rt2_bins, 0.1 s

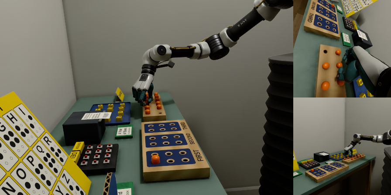R 446 -488 47, 0 0 -100, 86 51 0, 16, tips 17 25 106, 17 68 107, 6 44 74, -10 40 66, -21 39 59. Base. Camera 945 370 365, -49 -83 -27, -85 52 -6

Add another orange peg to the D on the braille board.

0 127 128 125 128 128 128 213 128 128 128 128 128 128 128 128 128 128 128 128 128 128 128 128 128 128
